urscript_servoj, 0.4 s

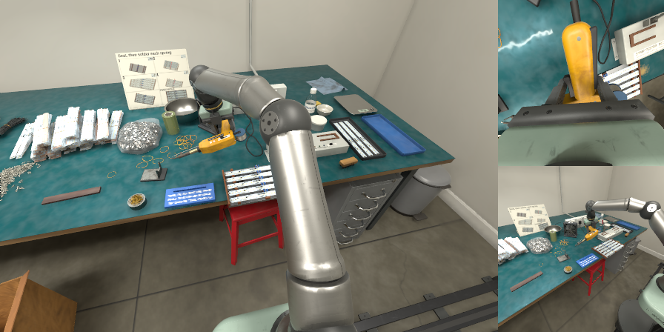R joints 6 48 38 59 -44 83 43, 695 85 164, 9 -26 -96, -24 -94 23, 57. Torso joints 376. Base. Camera 13 134 641, 70 -14 -70, -20 -98 0
servoj([0.0997, 0.8463, 0.6712, 1.0347, -0.7666, 1.4452, 0.7469])
rq_move(123)
set_torso([0.376])
set_base([0.000, 0.000, 0.0000])

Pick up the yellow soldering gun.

servoj([0.1397, 0.6977, 0.5984, 1.1661, -1.0073, 1.4754, 0.5995])
rq_move(147)
